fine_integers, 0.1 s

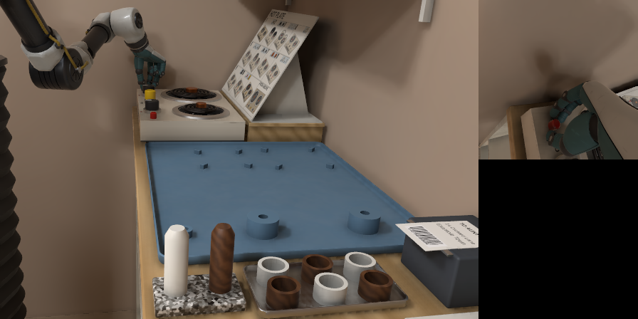R 618 -291 80, 2 0 -100, 94 -35 2, 19, tips 15 30 124, 24 64 126, 6 64 125, -10 40 62, -22 40 56. Base. Camera -862 -757 369, 94 10 -32, 13 -99 6
61804,-29141,7974,25663,17871,249,1949,1462,2953,12445,2387,6423,12555,605,6380,12524,-1006,4006,6178,-2168,3980,5634,0,0,0

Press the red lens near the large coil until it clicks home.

61824,-29131,8780,25659,17869,250,1974,1472,2926,12449,2385,6431,12553,603,6427,12537,-1013,4006,6313,-2192,4040,5781,-6,-6,-1
